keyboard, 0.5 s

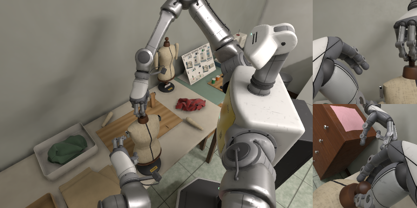R -78 570 562, 0 100 0, -31 0 -95, 23, tips 15 31 134, 26 67 135, 6 73 136, -11 46 60. L -127 605 394, 4 59 81, 65 60 -46, 61, tips 12 -13 134, 25 -89 135, 7 -89 136, -11 -44 71. Base. Camera 1063, -2 69 73, 100 3 0

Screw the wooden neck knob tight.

R> a1 w1 q37 z15 thumb -1 -8 0 index 0 10 0 middle 0 5 0 ring 0 -1 6
